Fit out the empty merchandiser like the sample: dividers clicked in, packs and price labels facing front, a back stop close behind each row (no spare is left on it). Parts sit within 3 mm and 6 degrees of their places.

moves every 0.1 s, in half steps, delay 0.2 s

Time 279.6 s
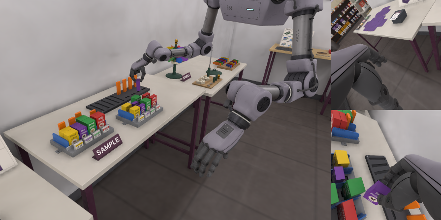C528 R463612564499600509401500487018t515529624i522562625m505561625r488542556l472539552e562563595 L541605378500600500588500548096t515512623i526395624m505394625r484394622l460398603e627562436

R466486450503548499500
R449494422503570499500
R443512413504582501500
R450526420504572501500
R467532442504550501500
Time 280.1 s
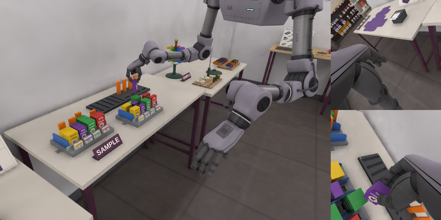C528 R457611555502600509401501516018t515529624i522562625m505561625r488542556l472539552e556567576 L541605377500600500588500548096t515512623i526395624m505394625r484394622l460398603e627562436

R483524472503528499500
hold
hold
R501500498
R501502498
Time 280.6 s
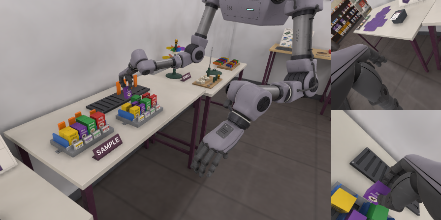C528 R449616543506599510416500554018t515529624i522562625m505561625r488542556l472539552e544565553 L540605377500600500588500548096t515512623i526395624m505394625r484394622l460398603e627562436

R500508500500496500500
R501516503502492501500
R501524503
R502528504499496502500
R502534504
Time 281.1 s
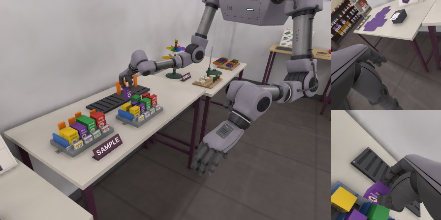C528 R449618543506599511414500551018t515529624i522562625m505561625r488542556l472539552e544565554 L540605377500600500588500548096t515512623i526395624m505394625r484394622l460398603e627562436

R502538504
R502530501
R498518499
R496508495
R496504492
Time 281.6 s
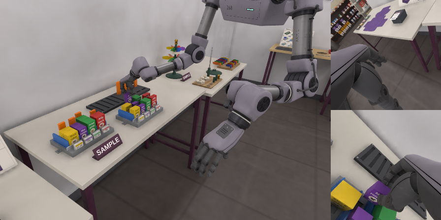C528 R450626544505599510413499550018t515529624i522562625m505561625r488542556l472539552e545565554 L541605377500600500588500548096t515512623i526395624m505394625r484394622l460398603e627562436

R498508499495500504500
R504516508491500506500
R508526513487500508500
R508532510487500508500
R504534508491500506500
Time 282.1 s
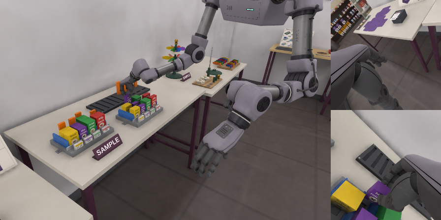C528 R449630543503600507413499550018t515529624i522562625m505561625r488542556l472539552e545565555 L540605378500600500588500548096t515512623i526395624m505394625r484394622l460398603e627562436

R501530503
R500520500
R500512500
R500506500
hold
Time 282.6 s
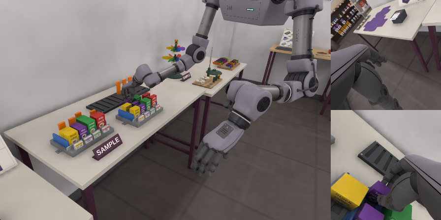C528 R450637545498600501413498550018t515529624i522562625m505561625r488542556l472539552e546566558 L540605377500600500588500548096t515512623i526395624m505394625r484394622l460398603e627562436

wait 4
R502502501
hold
hold
Rt500508499i500496499m500496499r500501500l500501499
Rt500503500i500499500m500499500l500501500
Rt500499500i500501500m500501500r500499500l500499500
Rr500499500l500499501
Ri500501500m500501500
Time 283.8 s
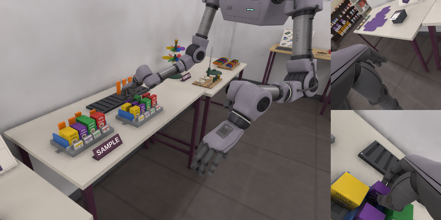C528 R450638545498600501413498550019t515528624i522562626m505562625r488543556l472540551e546566558 L540605377500600500588500548096t515512623i526395624m505394625r484394622l460398603e627562436

Rt500499500i500501500m500501500
Rt500497500i500503500m500503500
Rt500496500i500503500m500504500
Rt500497500i500504500m500504500r500500502l500500501
Rt500499500i500503500m500504500r500499505l500499504
R500494500t500501500m500502500r500500507l500498505
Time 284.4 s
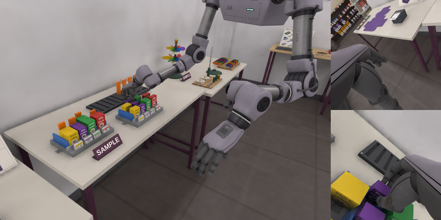C528 R450638545499600501413498550026t515525624i522566625m505565625r488542556l472539552e546566558 L540605377500600500588500548096t515512623i526395624m505394625r484394622l460398603e627562436

R500466500r500499506l500499505
R500438507r500499505l500499504
R498430542
R498440585501500498500r500500502
R497456616
